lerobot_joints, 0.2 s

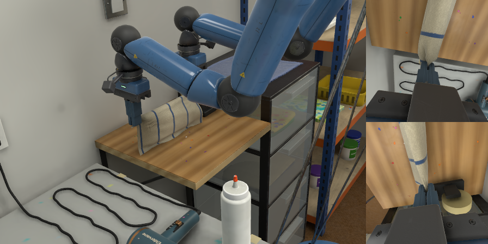R joints -28 23 88 0 -111 -59, 510 12 112, 0 0 -100, 100 -5 0, 6. L joints 6 16 99 0 -113 -99, 523 259 112, 3 0 -100, -100 5 -3, 3. Torso joints 711. Base. Camera -195 931 579, 57 -69 -44, -79 -60 -7
{"right_j1.pos": -28.0, "right_j2.pos": 23.2, "right_j3.pos": 87.8, "right_j4.pos": -0.1, "right_j5.pos": -111.3, "right_j6.pos": -59.0, "right_grip.pos": 7, "left_j1.pos": 5.6, "left_j2.pos": 15.7, "left_j3.pos": 99.2, "left_j4.pos": 0.0, "left_j5.pos": -112.9, "left_j6.pos": -98.7, "left_grip.pos": 3, "t1.pos": 710.8, "forward.pos": 0.0, "left.pos": 0.0, "turn_left.pos": 0.0}

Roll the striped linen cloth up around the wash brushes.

{"right_j1.pos": -25.3, "right_j2.pos": 30.2, "right_j3.pos": 78.8, "right_j4.pos": -0.2, "right_j5.pos": -109.0, "right_j6.pos": -61.7, "right_grip.pos": 8, "left_j1.pos": 4.6, "left_j2.pos": 24.2, "left_j3.pos": 88.6, "left_j4.pos": -0.3, "left_j5.pos": -112.5, "left_j6.pos": -97.9, "left_grip.pos": 0, "t1.pos": 710.8, "forward.pos": -0.3, "left.pos": -0.1, "turn_left.pos": 0.0}
